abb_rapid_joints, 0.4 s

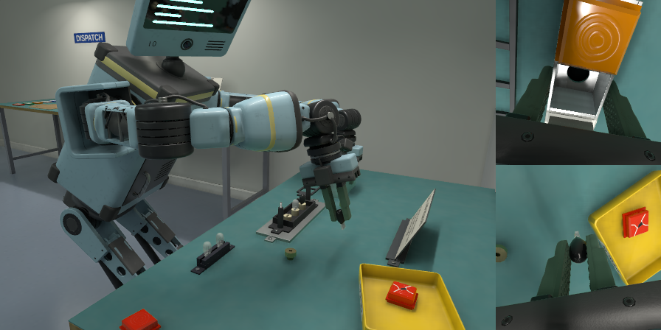R joints 127 40 -94 85 78 -81 -30, 652 -263 128, 30 -8 -95, 92 -23 31, 18. L joints 114 32 -86 68 84 -88 -68, 639 244 44, 1 0 -100, 97 -25 1, 50. Torso joints 339. Base. Camera 668 -997 442, -28 92 -28, 96 29 0
T_ROB_R: MoveAbsJ [127.2,39.7,-94.2,84.7,78.4,-80.7,-29.5], vmax, fine, tool0;
T_ROB_R: g_MoveTo 17.6;
T_ROB_L: MoveAbsJ [114.5,31.7,-85.7,68.2,83.8,-87.9,-68.2], vmax, fine, tool0;
T_ROB_L: g_MoveTo 50.5;
Set_torso [338.6];
Set_base [0.0,0.0,0.0];

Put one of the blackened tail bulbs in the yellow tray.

T_ROB_R: MoveAbsJ [124.7,41.6,-93.2,71.0,73.1,-69.8,-42.8], vmax, fine, tool0;
T_ROB_R: g_MoveTo 11.7;
T_ROB_L: MoveAbsJ [114.4,31.7,-85.7,68.1,83.8,-87.8,-68.2], vmax, fine, tool0;
T_ROB_L: g_MoveTo 46.9;
Set_base [0.0,-0.1,0.0];
